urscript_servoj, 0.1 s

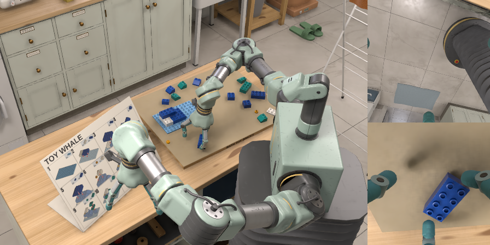R joints 85 69 -94 136 -136 99 43, 368 -303 932, 14 -1 -99, -99 8 -14, 85, tips 0 -51 147, 44 26 147, -44 25 147. L joints 123 36 -102 86 -107 124 -84, 507 220 1199, 0 0 -100, 0 -100 0, 142, tips 0 82 147, 71 -41 147, -71 -41 147. Torso joints 387. Base. Camera 300 1015 2253, 7 -73 -68, -99 -10 1
servoj([1.4864, 1.1983, -1.6483, 2.3794, -2.3755, 1.7350, 0.7471]) # right
rq_move(102) # right
set_thumb([0.000, -0.051, 0.147]) # right
set_index([0.044, 0.026, 0.147]) # right
set_middle([-0.044, 0.025, 0.147]) # right
servoj([2.1508, 0.6316, -1.7828, 1.5018, -1.8736, 2.1640, -1.4662]) # left
rq_move(0) # left
set_thumb([0.000, 0.082, 0.147]) # left
set_index([0.071, -0.041, 0.147]) # left
set_middle([-0.071, -0.041, 0.147]) # left
set_torso([0.387])
set_base([0.000, 0.000, 0.0000])

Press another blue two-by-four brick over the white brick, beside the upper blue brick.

servoj([1.4608, 1.1984, -1.6558, 2.3749, -2.3969, 1.7126, 0.7588]) # right
rq_move(101) # right
set_base([0.000, 0.000, -0.0003])
